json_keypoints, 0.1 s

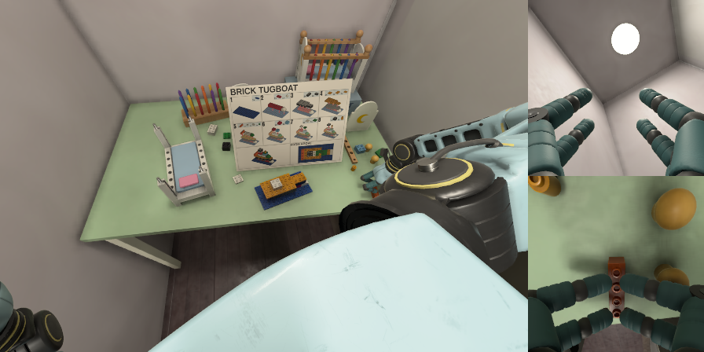R 174 -570 17, 0 0 -100, -59 -81 0, 6, tips 19 -11 109, 19 11 109, -19 11 109, -19 -11 109. L 294 214 490, 14 -27 95, -2 -96 -27, 46, tips 19 31 131, 19 -32 131, -19 -31 131, -19 31 131. Base. Head -34 57. Camera 108 -40 657, 44 -31 -84, -57 -82 0
{"right": {"points": [174.8, -570.4, 136.9, 182.0, -559.8, 16.9, 166.8, -580.4, 16.9], "thumb": [18.5, -10.8, 109.3], "index": [18.6, 10.9, 109.1], "middle": [-18.6, 10.9, 108.9], "ring": [-18.6, -10.7, 108.6]}, "left": {"points": [277.0, 246.5, 375.7, 292.7, 182.0, 481.0, 294.3, 245.7, 498.9], "thumb": [18.6, 30.9, 131.2], "index": [18.6, -31.5, 130.5], "middle": [-18.6, -31.5, 130.5], "ring": [-18.6, 30.9, 131.5]}, "base": [0.0, 0.0, 0.000], "head": [-0.602, 1.000]}

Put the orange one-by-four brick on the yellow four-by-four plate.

{"right": {"points": [174.1, -570.3, 133.8, 181.3, -559.9, 13.8, 166.3, -580.2, 13.8], "thumb": [18.5, -11.5, 109.3], "index": [18.6, 10.5, 109.0], "middle": [-18.6, 11.2, 108.8], "ring": [-18.6, -11.2, 108.8]}, "left": {"points": [277.0, 246.4, 375.6, 292.7, 181.8, 481.0, 294.3, 245.8, 498.9], "thumb": [18.6, 31.7, 130.5], "index": [18.6, -31.8, 130.6], "middle": [-18.6, -31.8, 130.6], "ring": [-18.6, 30.8, 131.5]}, "base": [0.1, -0.1, 0.000]}
